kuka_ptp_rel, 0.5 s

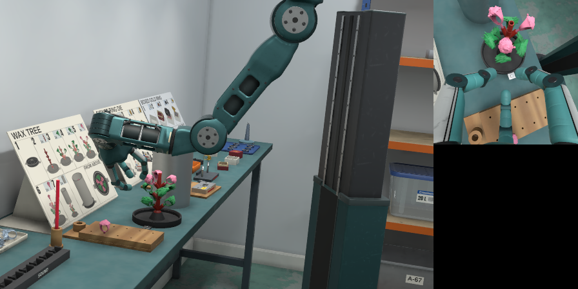R joints 14 26 71 -62 -90 -139, 415 -258 147, -52 -36 -78, -35 92 -20, 37, tips 0 -25 153, 22 13 152, -25 14 153. Torso joints 826. Base. Camera 567 1388 570, -22 -96 -19, -97 21 8

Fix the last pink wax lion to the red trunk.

PTP_REL {A1 -1.69, A2 -4.30, A3 11.10, A4 21.91, A5 0.71, A6 21.21}
GRIP(36.7)
